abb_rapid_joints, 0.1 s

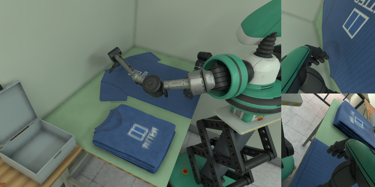R joints 55 9 -67 112 76 -87 -36, 246 136 90, 0 -1 -100, -59 80 0, 83, tips 15 -2 125, 21 96 126, 4 96 126, -12 97 122, -27 97 106. L joints 55 49 -21 56 75 -61 -75, 654 495 86, 35 26 -90, -66 75 -3, 83, tips 15 2 124, 21 -96 125, 4 -96 125, -12 -97 122, -28 -97 106. Torso joints 232. Base. Camera -422 834 792, 69 -36 -63, -40 -91 8
T_ROB_R: MoveAbsJ [55.1,8.8,-66.5,112.1,75.9,-86.8,-36.2], vmax, fine, tool0;
T_ROB_R: g_MoveTo 82.7;
T_ROB_R: Set_thumb [15.1,-1.8,124.7];
T_ROB_R: Set_index [21.0,95.9,125.9];
T_ROB_R: Set_middle [4.0,95.9,125.5];
T_ROB_R: Set_ring [-12.5,97.0,121.6];
T_ROB_R: Set_little [-27.4,97.0,106.0];
T_ROB_L: MoveAbsJ [54.5,48.8,-20.8,55.9,75.0,-61.0,-75.1], vmax, fine, tool0;
T_ROB_L: g_MoveTo 83.0;
T_ROB_L: Set_thumb [15.0,2.0,124.5];
T_ROB_L: Set_index [21.0,-96.0,125.2];
T_ROB_L: Set_middle [4.1,-95.8,125.3];
T_ROB_L: Set_ring [-12.4,-96.6,121.5];
T_ROB_L: Set_little [-28.1,-96.7,105.9];
Set_torso [232.3];
Set_base [0.0,0.0,0.0];

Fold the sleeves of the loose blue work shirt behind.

T_ROB_R: MoveAbsJ [53.9,8.2,-68.6,109.9,74.8,-85.3,-39.4], vmax, fine, tool0;
T_ROB_R: g_MoveTo 82.9;
T_ROB_R: Set_thumb [14.7,-2.6,124.8];
T_ROB_R: Set_index [21.0,96.1,125.8];
T_ROB_R: Set_middle [4.0,96.4,125.5];
T_ROB_R: Set_ring [-12.5,96.8,121.6];
T_ROB_R: Set_little [-27.3,97.3,106.6];
T_ROB_L: MoveAbsJ [56.8,46.3,-21.0,48.5,74.9,-59.4,-80.0], vmax, fine, tool0;
T_ROB_L: g_MoveTo 82.7;
T_ROB_L: Set_thumb [15.2,2.1,124.8];
T_ROB_L: Set_index [21.0,-96.0,125.8];
T_ROB_L: Set_middle [4.0,-95.9,125.3];
T_ROB_L: Set_ring [-12.5,-96.9,121.5];
Set_base [0.0,0.1,0.0];
